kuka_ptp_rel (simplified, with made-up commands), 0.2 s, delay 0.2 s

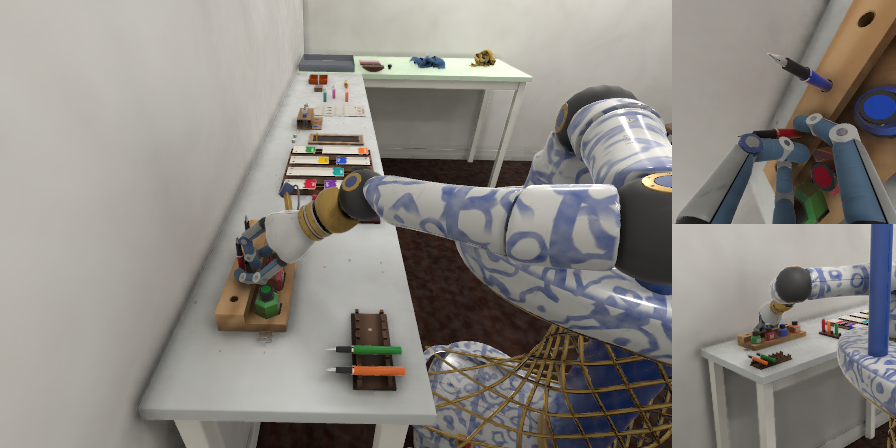R joints -99 87 -75 119 147 41 112, 542 332 65, 77 27 -58, -56 -17 -81, 25, tips 0 20 122, 18 10 146, -18 11 147. Torso joints 528. Base. Camera 193 695 471, 35 -75 -56, -90 -43 2

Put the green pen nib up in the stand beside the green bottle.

PTP_REL {A1 -1.62, A2 -4.31, A3 -0.83, A4 2.29, A5 -4.61, A6 -0.41, A7 0.31}
GRIP(24.7)
